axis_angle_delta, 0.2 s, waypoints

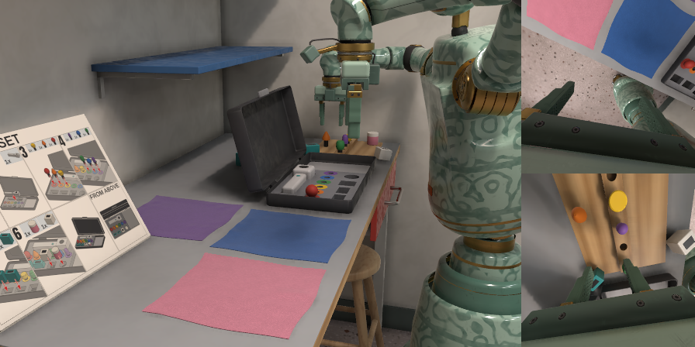R 409 -462 117, 0 1 -100, -98 21 0, 52. L 383 376 267, 0 0 -100, 0 -100 0, 110. Base. Camera 438 1433 469, 11 -96 -27, -99 -11 -1

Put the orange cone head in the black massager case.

right position: 0.9 -4.9 -0.9; rotation: -0.99 -0.10 -0.02 0.5
left position: 0.0 0.0 0.0
base: 0.0 0.0 0.0
